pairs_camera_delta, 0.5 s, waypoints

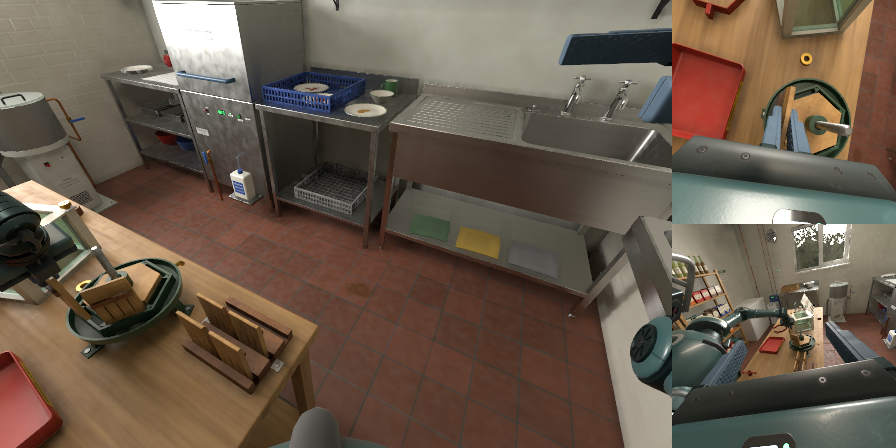R 182 -100 184, -97 -8 21, 21 -65 73, 110. L -553 101 547, -44 52 73, 48 -55 68, 9. Base. Head -3 39. Camera 649, 0 -78 -63

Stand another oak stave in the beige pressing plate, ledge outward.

R: position x=+0 y=+0 z=+0 | L: position x=+5 y=+9 z=+18 rotation rx=-0.5 ry=+0.3 rz=-0.4 grip=-9 | base forward=+0 left=+0 turn_left=+0.0
